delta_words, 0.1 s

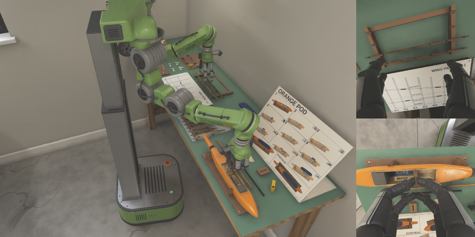R 216 896 740, -2 100 5, -36 -5 93, 0, tips 18 -6 146, 18 8 146, -18 6 146, -18 -5 146. L 150 895 1457, 0 100 0, 14 0 -99, 126, tips 18 74 147, 18 -74 147, -18 -74 147, -18 74 147. Base. Camera 998, -1 65 76, 100 2 0

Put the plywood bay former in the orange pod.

R down 6 away 1t500511495i500484493m500486493r500514493 L right 0 tipaway 0 B500500500
